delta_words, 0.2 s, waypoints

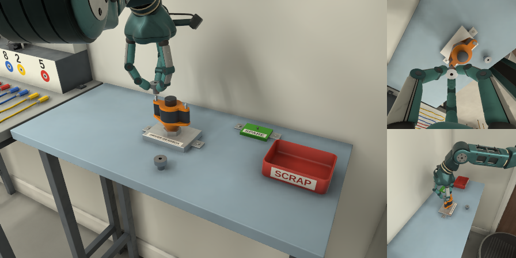R -85 266 628, 0 100 0, -31 0 -95, 19, tips 0 -18 152, 16 9 152, -15 9 152. Base. Camera 393, -1 52 85, 100 1 0

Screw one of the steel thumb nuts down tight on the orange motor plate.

R left 1 down 13 ccw 1 tipleft 1 close 15t500515492i482489489m518489488 B499500500
